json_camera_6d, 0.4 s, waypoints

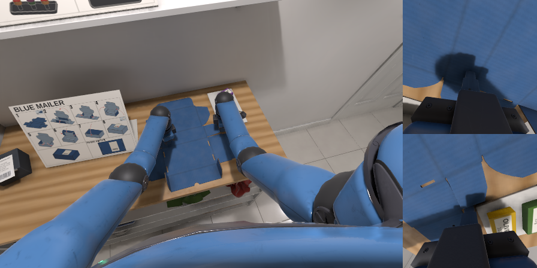R 106 -24 1004, 5 51 86, -7 -86 51, 0. L -162 41 967, 0 52 86, 47 76 -45, 0. Base. Camera 861, 0 -52 -85
{"right": {"position": [0.106, -0.024, 1.004], "rotation": [-0.996, 0.090, 0.009, -0.073, -0.858, 0.509], "gripper": 0.000}, "left": {"position": [-0.162, 0.041, 0.967], "rotation": [0.883, -0.400, 0.246, 0.470, 0.757, -0.455], "gripper": 0.000}, "base": [0.000, 0.000, 0.000]}

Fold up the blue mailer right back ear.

{"right": {"position": [0.097, -0.030, 0.994], "rotation": [-0.997, 0.063, -0.037, -0.073, -0.853, 0.517], "gripper": 0.001}, "left": {"position": [-0.162, 0.048, 0.977], "rotation": [0.883, -0.400, 0.247, 0.470, 0.754, -0.459], "gripper": 0.000}, "base": [0.000, 0.000, -0.001]}
